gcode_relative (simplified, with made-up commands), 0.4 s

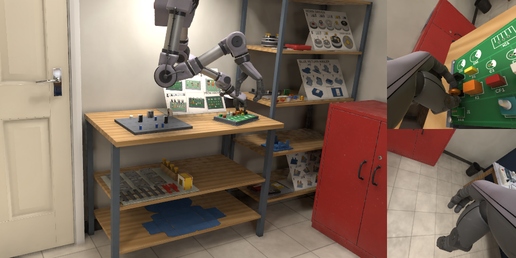R 313 -288 283, -21 -5 -98, 98 0 -21, 60, tips 15 9 125, 24 84 126, 5 84 125, -14 85 122, -36 84 110. L 411 505 42, 22 24 -95, -94 30 -14, 5, tips 14 -32 124, 22 -61 125, 5 -43 73, -11 -40 65, -27 -38 58. Base. Camera 81 -1819 564, 2 96 -27, 100 0 6

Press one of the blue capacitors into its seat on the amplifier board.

T1 G91 G1 X0.0 Y0.0 Z0.0 A0.0 B0.0 C0.0 S60.2
T2 G91 G1 X0.1 Y-0.1 Z12.1 A0.0 B0.0 C0.0 S4.5
T2 M100 (ring) 0.2 0.0 1.0
